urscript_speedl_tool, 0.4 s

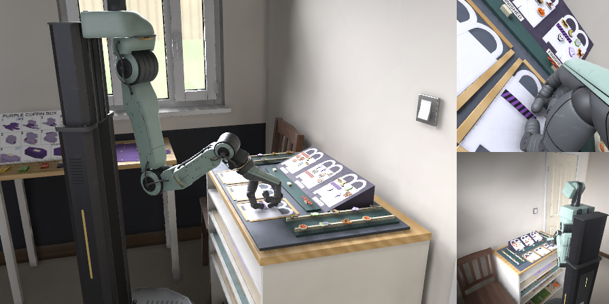R 116 608 1284, 6 98 -18, 96 -1 27, 2, tips 22 41 128, 24 72 131, 8 52 87, -13 49 77. Base. Camera 619, -1 30 95, 100 2 0

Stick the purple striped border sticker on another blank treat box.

speedl(in_tool([-0.002, -0.005, 0.001, 0.00, 0.01, 0.00]), a=5)
rq_move(243)
set_thumb([0.000, 0.000, 0.000])
set_index([0.000, 0.000, 0.000])
set_middle([0.000, 0.000, 0.000])
set_ring([0.000, 0.000, 0.000])
set_base([0.000, 0.000, 0.000])
